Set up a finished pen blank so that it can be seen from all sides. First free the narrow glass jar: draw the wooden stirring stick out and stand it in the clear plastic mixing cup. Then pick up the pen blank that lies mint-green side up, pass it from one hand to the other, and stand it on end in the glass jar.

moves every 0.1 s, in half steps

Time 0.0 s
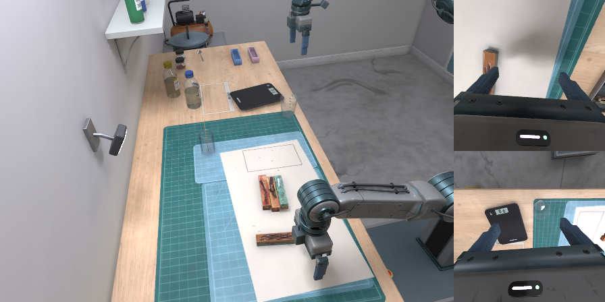C541 R560632549500600500520500402110e631531583 L538686357500600500520500402110e624654375

R504496498500500500460 L503498499
R497496508500500504460
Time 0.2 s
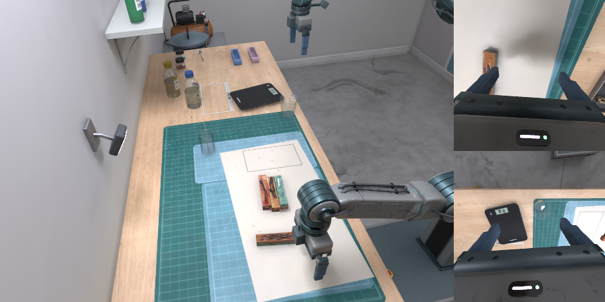C541 R560632549500600500520500402110e631530583 L538686357500600500520500402110e624654375

R488494523497500512460
R470494547495500523460
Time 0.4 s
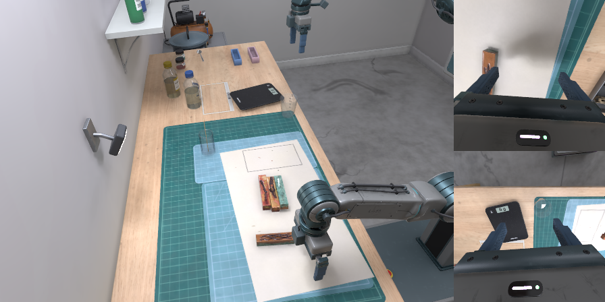C541 R559632551497600499520500402074e632532584 L538686357501600500520500402110e624654375

R454496571493500533475 L503496499
R440502590492502542500
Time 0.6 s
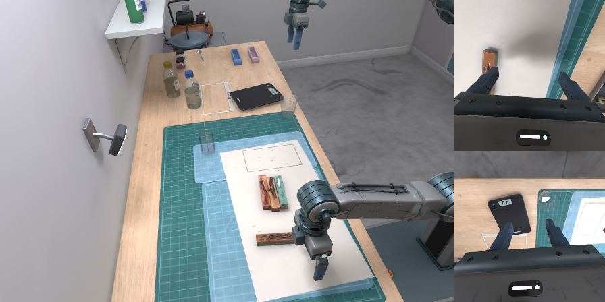C541 R555632556488599497520500402060e636539591 L538686357500600500520500402110e624654375

R430510598491504547500
R430518590492504545500
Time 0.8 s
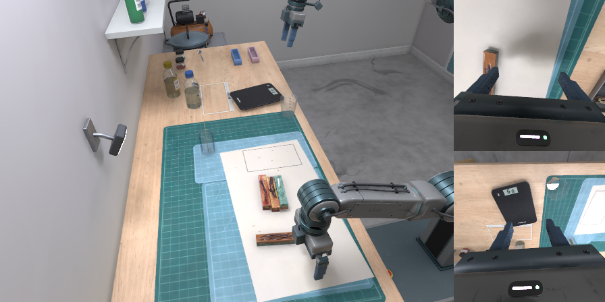C541 R549633565475597495519499402060e642551599 L538686358500600500520500402110e624654375

R435524575494506539500
R443528559494506534500
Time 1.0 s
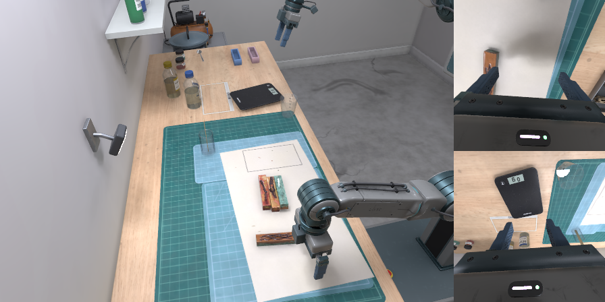C541 R544635571465594493518499402060e646565604 L538686358500600500520500402110e624654375

R444534550495506533500e524690522 Le496496500
R433552545495508537500
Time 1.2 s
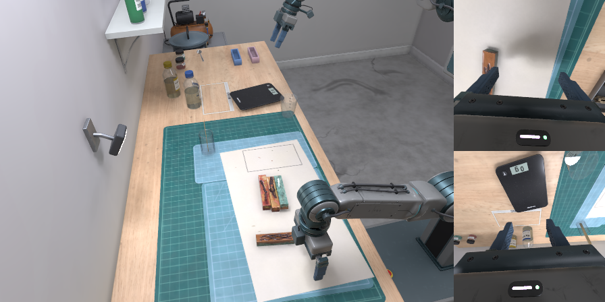C541 R539638574457590492517499401060e648577606 L538686357501600500520500402110e624654374

R417570537493512541500
R405588517493514541500
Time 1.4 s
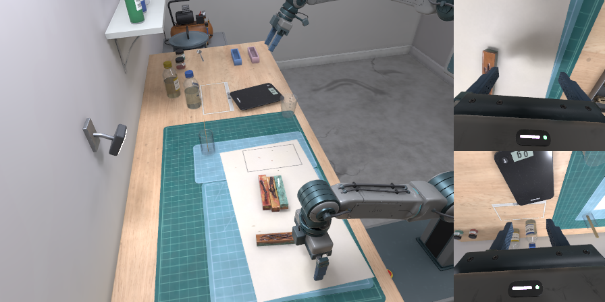C541 R532643578447585492514499401060e649595606 L538686357500600500520500402110e624654375

R401594488493514536500
R401590455495512530500
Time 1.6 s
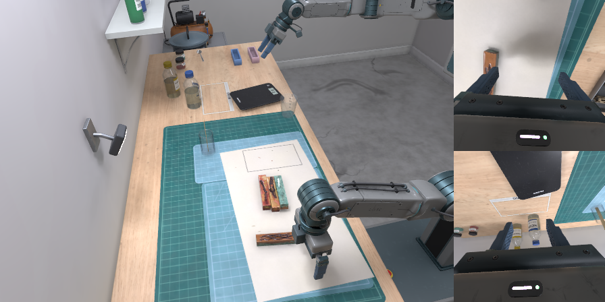C541 R526649579441580492511498401060e647614602 L538686358500600500520500402110e624654375

R404580428495510526500
R408568407496508521500
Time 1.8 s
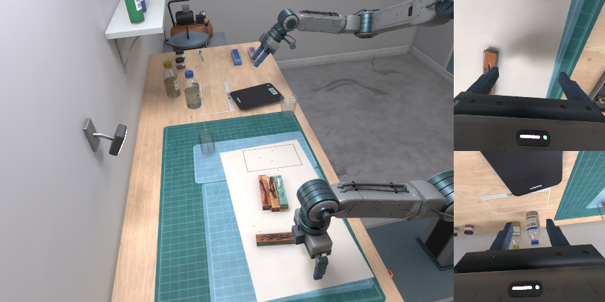C541 R516658573434575493508497400060e642631593 L538686357500600500520500402110e624654375

R412558396498506518500
R419546386497504515500
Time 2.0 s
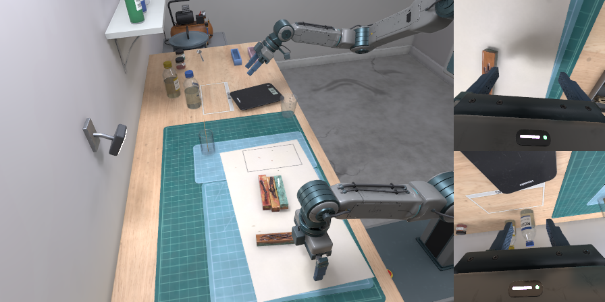C541 R509663565431572493506497400060e636643583 L538686357500600500520500402110e624654375

R423536379499502513500
R429526373498500511500
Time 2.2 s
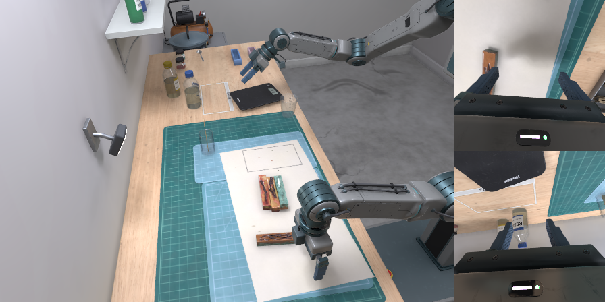C541 R503666555428569493506496400060e630651572 L538686357500600500520500402110e624654375

R433518368499500509500
R439508363500498507500
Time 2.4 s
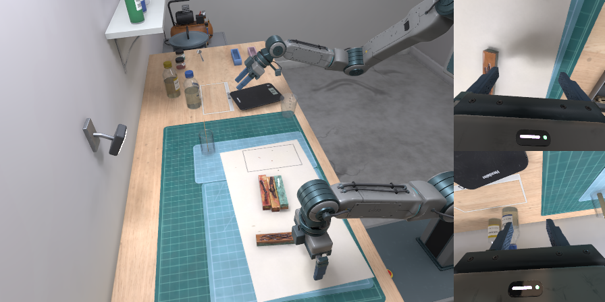C541 R498668548427568493506496400060e625657561 L538686357500600500520500402110e624654375

R442500360500498507500
R448490359500496507500
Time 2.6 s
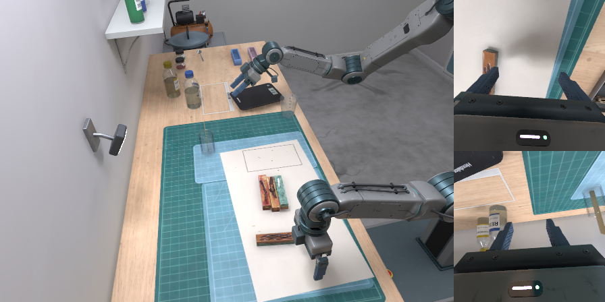C541 R492668534426566492507496400060e620660551 L538686357500600500520500402110e624654375

R452484360500496507500
R456478358501494506500
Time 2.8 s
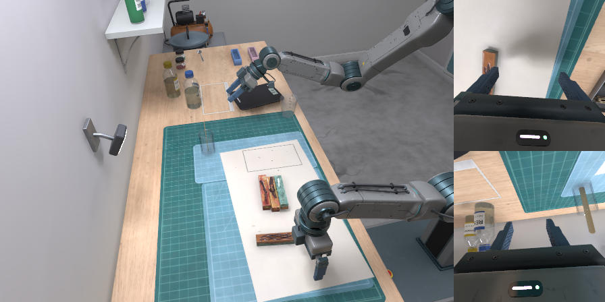C541 R488667524424565491508496400060e616662540 L538686357500600500520500402110e624654375

R461474358501494506500
R465466356501492506500
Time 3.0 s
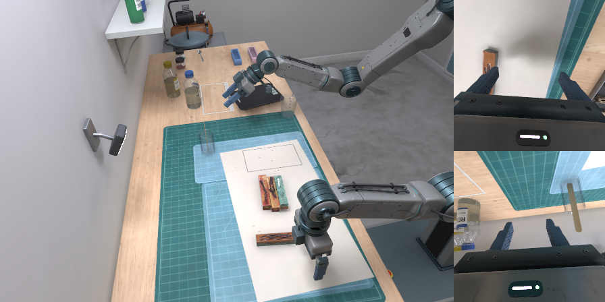C541 R485666512424564490510497401060e612663531 L538686357500600500520500402110e624654375

R471462357503492507500
R473458361503492507500
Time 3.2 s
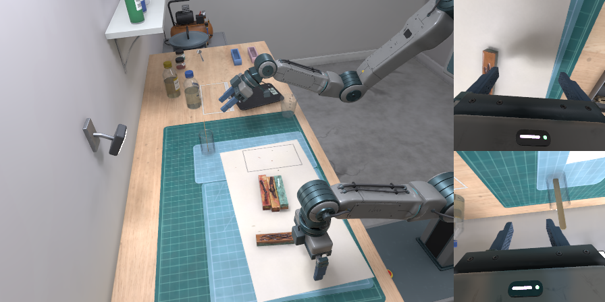C541 R482663501423563489512498401060e609662521 L538686357500600500520500402110e624654375

R478458372
R483464394502494504500
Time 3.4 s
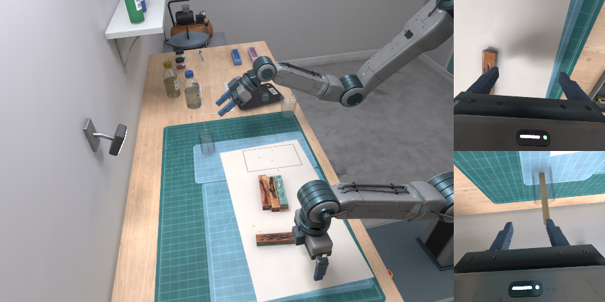C541 R480660491422562488514498401060e606661512 L538686357500600500520500402110e624654375

R490472420
R494482453
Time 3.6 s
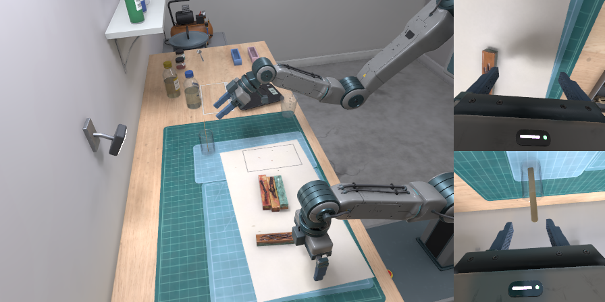C541 R479658485422561488515499401060e604660506 L538686357500600500520500402110e624654375

R500490478
hold
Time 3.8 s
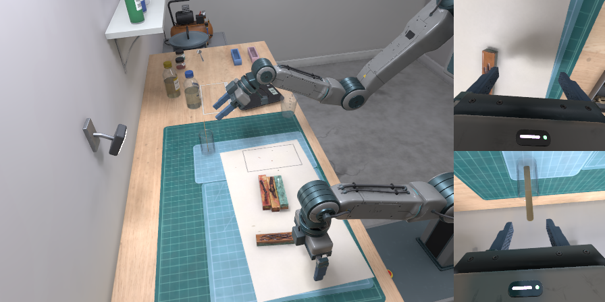C541 R478657483422561487515499401060e604659504 L538686357500600500520500402110e624654375

hold
hold
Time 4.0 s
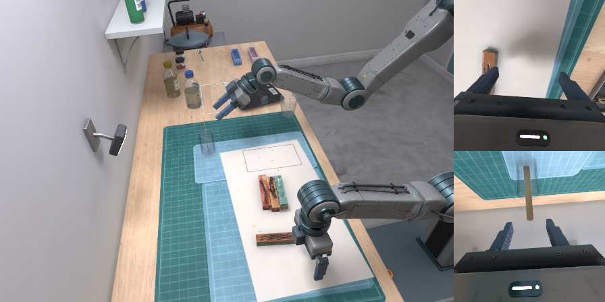C541 R478657483422561487515499401060e604659504 L538686357500600500520500402110e624654375

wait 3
R503494502
hold
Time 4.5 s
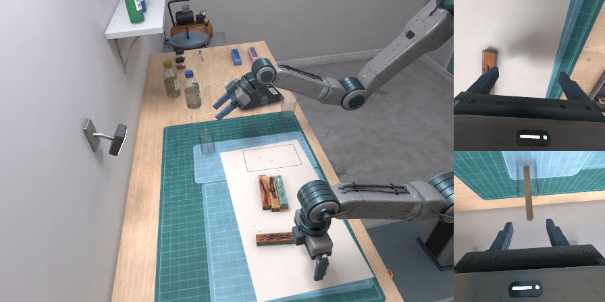C541 R478657483422561487515499401060e604659504 L538686357500600500520500402110e624654375

hold
hold
R486512496502500501476
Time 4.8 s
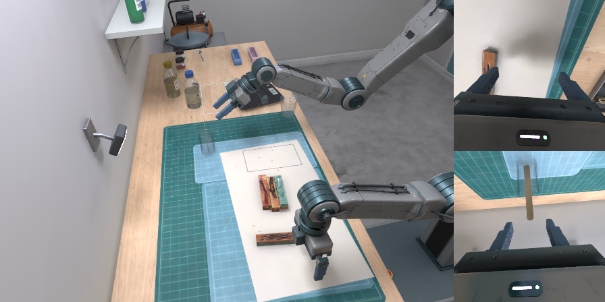C541 R479657483422561487515499401060e604659504 L538686357500600500520500402110e624654375

R467528493502502501500
R445546489
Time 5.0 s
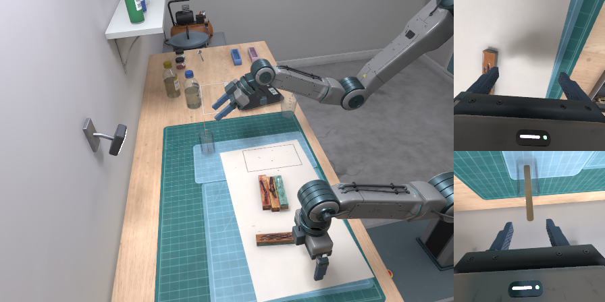C541 R477659483422561488515500401060e603658504 L538686357500600500520500402110e624654375

R435556487
R437554488502502501500
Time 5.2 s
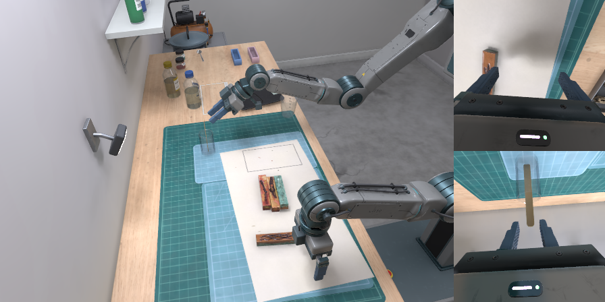C541 R471663482422561488515500401036e600656502 L538686357500600500520500402110e624654375

R447544490
R467526493
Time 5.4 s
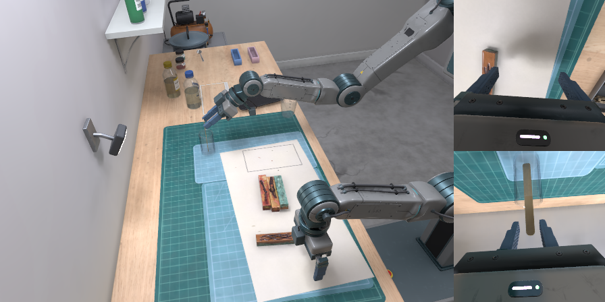C541 R466667481422561489514500401036e598653501 L538686357500600500520500402110e624654375

R485512497
hold
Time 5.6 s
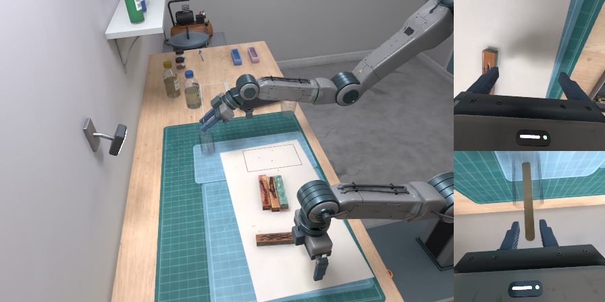C541 R464669481422561489514501401036e596651500 L538686357500600500520500402110e624654375

R502498501499500502464
hold
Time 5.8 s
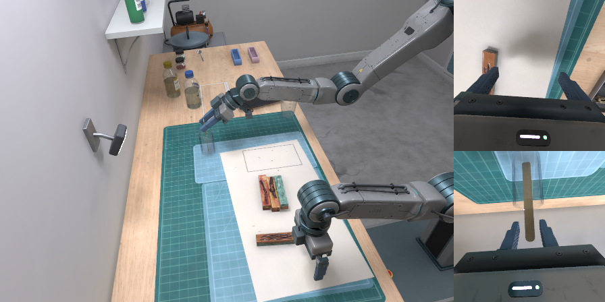C541 R464669481421561489514501401036e596651500 L538686357500600500520500402110e624654375

hold
R503498499500500500500
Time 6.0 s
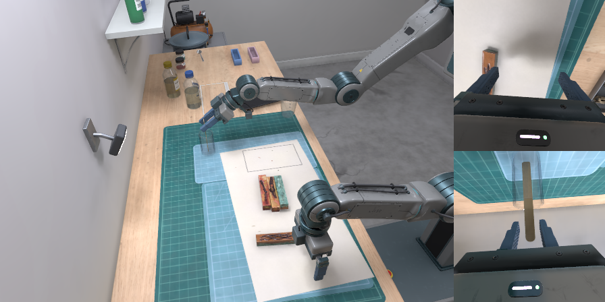C541 R464669481421561489514500401036e596651500 L538686357500600500520500402110e624654375

hold
hold
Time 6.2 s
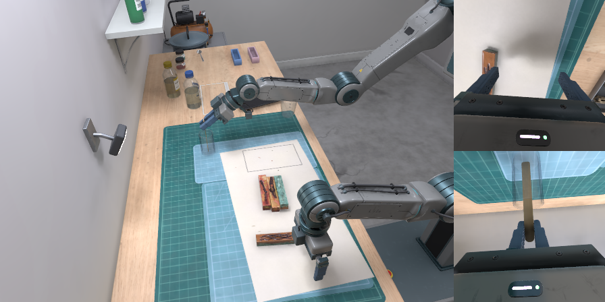C541 R464669481421561489514500401015e596651500 L538686357500600500520500402110e624654375

hold
hold
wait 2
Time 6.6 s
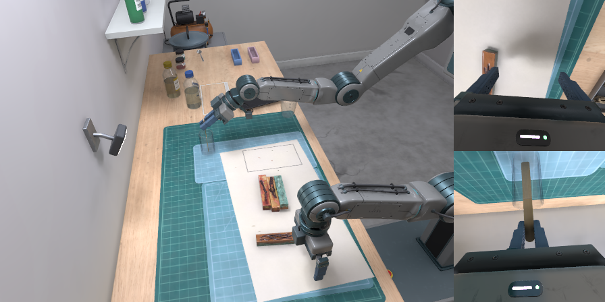C541 R464669481421561489514500401015e596651500 L538686357500600500520500402110e624654375

R502474501
R502450501
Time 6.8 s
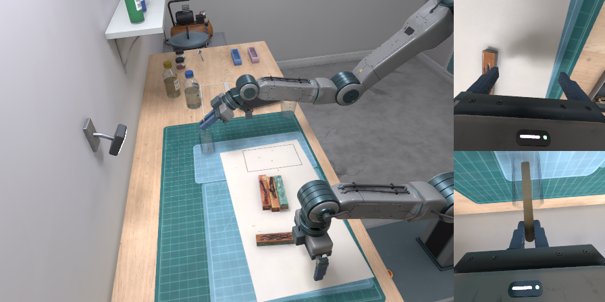C541 R464668481421561489514500401015e596651500 L538686357500600500520500402110e624654375

R502412501
R503384499
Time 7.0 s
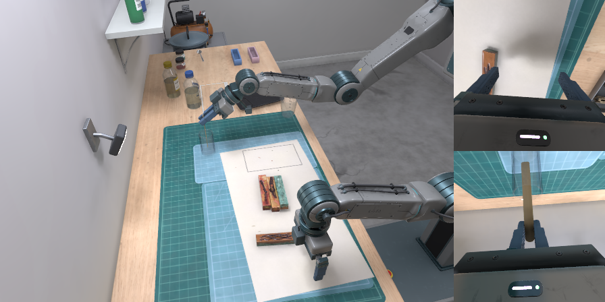C541 R464662481421561489514500401015e595650500 L538686357500600500520500402110e624654375

R506362499
R512358503500502500500
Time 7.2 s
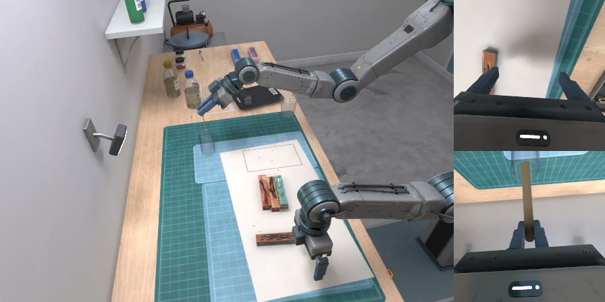C541 R464651481421561489514500401015e593647500 L538686357500600500520500402110e624654375

R540384526499508497500
R570418550499516497500
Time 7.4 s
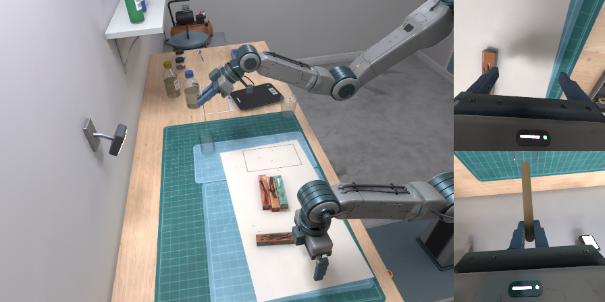C541 R467642482421561491512500401015e592645500 L538686357500600500520500402110e624654375

R600456574499522494500
R616482587499524494500
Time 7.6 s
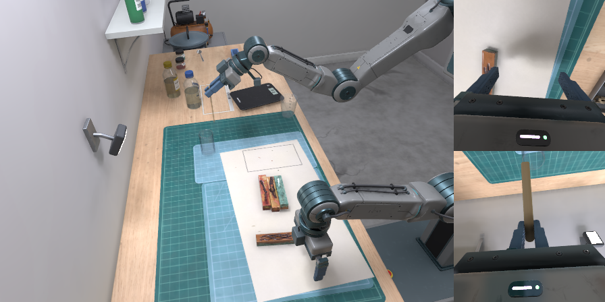C541 R474638488422562495506500400015e594648503 L538686357501600500520500402110e624654375

R623496594500526493500
R626504593498526492500
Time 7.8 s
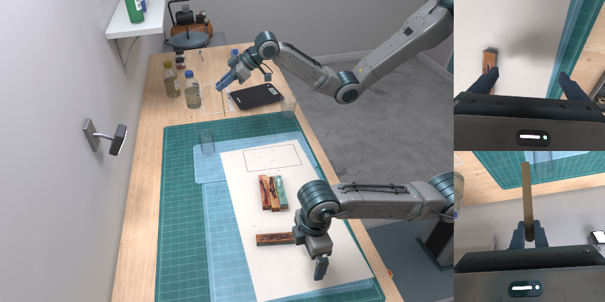C541 R484638495423563500499499400015e599654507 L538686357500600500520500402110e624654375

R626506593498526492500
R626508593498526492500
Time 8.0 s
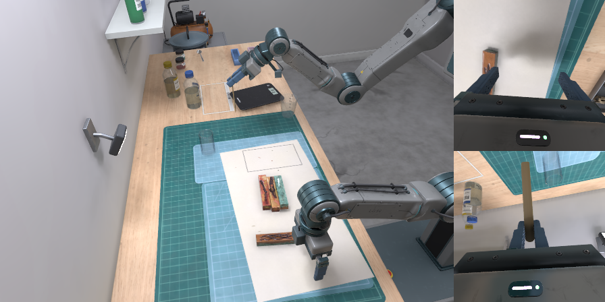C541 R491639501424565504494499400015e603659512 L538686357500600500520500402110e624654375

R626508593500526493500
R626506593500528493500
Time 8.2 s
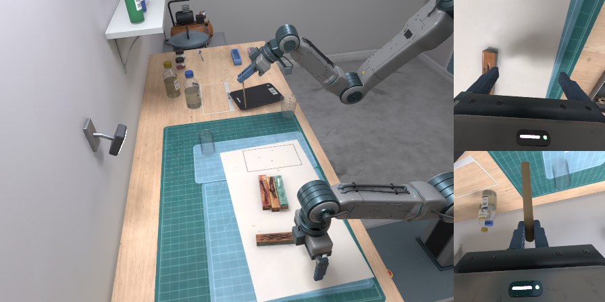C541 R503639510426566510485499401015e608662519 L538686357500600500520500402110e624654375

R627506594500528493500
R627506594498528492500
